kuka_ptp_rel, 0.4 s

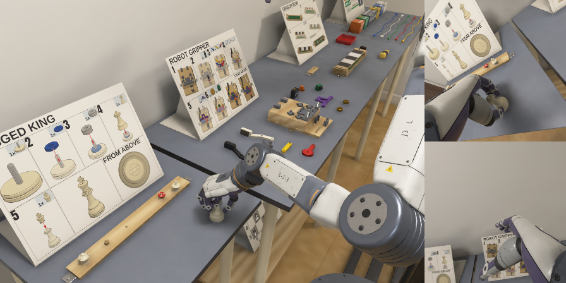R joints 86 44 -78 124 -145 69 -57, 576 -46 492, 39 65 -66, 91 -39 15, 96, tips 15 -12 123, 21 106 124, 4 106 125, -13 107 122, -28 104 102. L joints -5 51 -31 107 6 -52 63, 431 334 35, 0 0 -100, -98 -22 0, 26, tips 17 -29 123, 23 -70 125, 5 -69 124, -10 -41 61, -22 -40 54. Torso joints 905. Camera 81 928 719, 44 -69 -57, -83 -56 3

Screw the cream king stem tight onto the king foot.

R: PTP_REL {A1 -0.02, A2 -0.04, A3 -0.02, A4 -0.05, A5 -0.03, A6 -0.01, A7 0.00}
L: PTP_REL {A1 0.31, A2 0.14, A3 -0.77, A4 -1.37, A5 0.55, A6 2.37, A7 -1.62}
L: GRIP(40.4)
L: SET_thumb({thumb_x -2.3, thumb_y 2.4, thumb_z 0.8})
L: SET_middle({middle_x 1.3, middle_y 0.1, middle_z 0.2})
L: SET_ring({ring_x 0.0, ring_y 1.0, ring_z 2.3})
L: SET_little({little_x 1.1, little_y 1.4, little_z 3.2})
